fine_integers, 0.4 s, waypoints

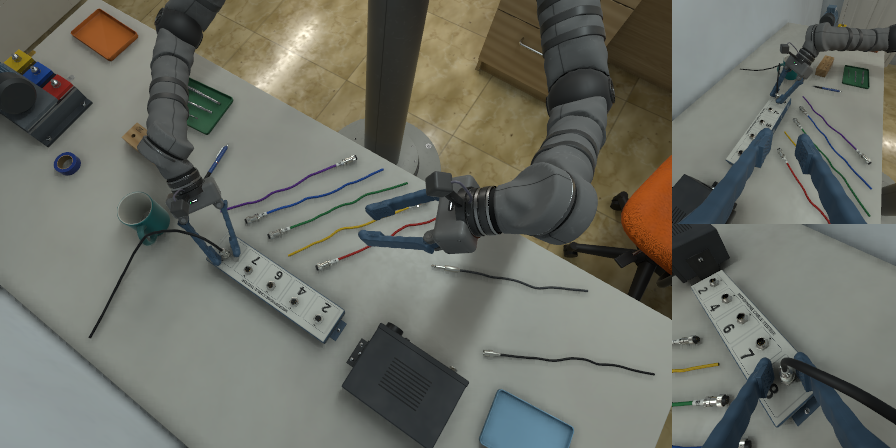R 685 -280 62, 57 40 -71, 57 -82 0, 27. L 652 29 292, 2 -80 -60, -99 8 -14, 30. Camera 869 40 897, -32 -11 -94, -18 98 -5
68481,-27979,6152,-25889,-8169,-10594,2738,65172,2943,29224,15567,-18124,9264,3039

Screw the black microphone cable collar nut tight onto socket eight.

68589,-28368,6345,-24982,-9481,-10408,2741,65174,2967,29221,15562,-18125,9255,3039
